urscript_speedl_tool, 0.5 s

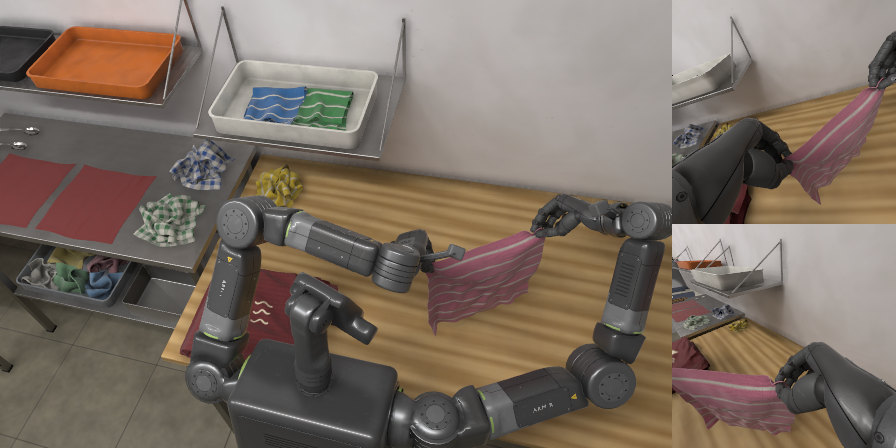R 329 983 736, -62 78 -4, -15 -7 99, 0, tips 15 44 122, 21 55 125, 4 55 125, -12 52 122, -28 54 109. L 93 983 667, 31 95 7, 1 7 -100, 0, tips 16 -42 123, 21 -57 125, 3 -50 125, -12 -49 121, -28 -52 109. Base. Camera 1293, -8 78 63, 99 10 0

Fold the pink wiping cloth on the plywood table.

speedl(in_tool([0.000, 0.000, 0.000, 0.00, 0.00, 0.00]), a=5) # right
rq_move(255) # right
set_thumb([0.000, 0.000, 0.000]) # right
set_index([0.000, 0.000, 0.000]) # right
set_middle([0.000, 0.000, 0.000]) # right
set_ring([0.000, 0.000, 0.000]) # right
set_little([0.000, 0.000, 0.000]) # right
speedl(in_tool([0.000, 0.000, 0.000, 0.00, 0.00, 0.00]), a=5) # left
rq_move(254) # left
set_thumb([0.000, 0.000, 0.000]) # left
set_index([0.000, 0.000, 0.000]) # left
set_middle([0.000, 0.000, 0.000]) # left
set_ring([0.000, 0.000, 0.000]) # left
set_little([0.000, 0.000, 0.000]) # left
set_base([0.000, 0.000, 0.000])
